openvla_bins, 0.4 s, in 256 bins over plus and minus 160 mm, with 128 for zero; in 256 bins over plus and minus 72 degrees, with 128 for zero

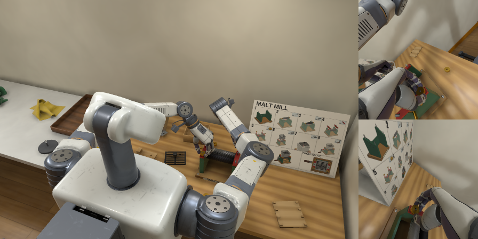R 277 122 1276, 2 78 63, 88 28 -38, 12, tips 12 35 122, 23 67 125, 7 59 124, -10 41 58, -21 40 53. L 106 147 1252, 4 78 63, -85 -30 42, 15, tips 21 -32 124, 23 -64 126, 6 -61 124, -10 -41 58, -21 -41 52. Base. Camera 1780, -3 -78 -63

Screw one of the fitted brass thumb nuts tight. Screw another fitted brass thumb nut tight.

127 130 127 128 129 129 0 128 130 128 128 125 127 128 127 128 128 129 127 128 129 127 129 128 129 128 128 128 1 127 129 128 128 128 128 128 128 128 128 127 127 128 128 128 128 128 128
